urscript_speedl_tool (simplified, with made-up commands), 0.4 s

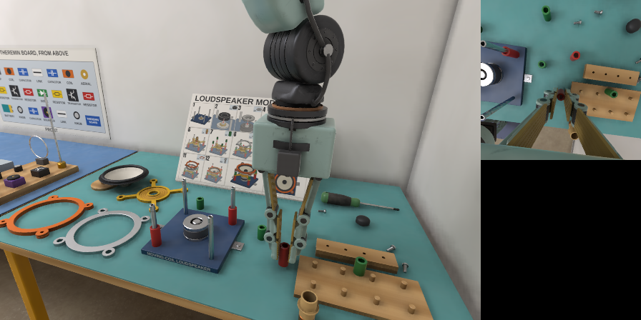R 89 325 400, 1 100 0, 95 -1 -30, 19. Camera 375, 1 36 93, 100 -2 0

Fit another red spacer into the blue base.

speedl(in_tool([-0.044, -0.175, -0.218, 0.02, 0.00, 0.00]), a=5)
rq_move(236)
